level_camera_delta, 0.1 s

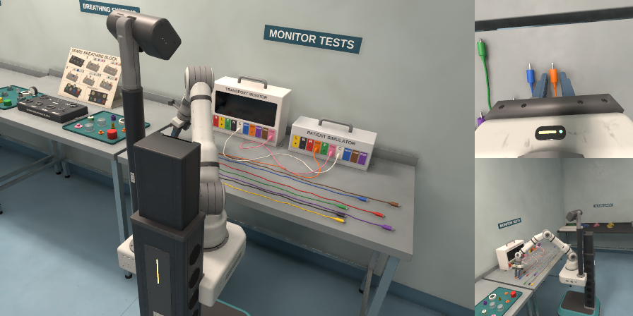R -257 722 1522, -38 91 16, 41 1 91, 25. Base. Camera 1557, 3 47 88, 100 -7 0

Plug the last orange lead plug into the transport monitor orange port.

R500501500500500500500 B500500500
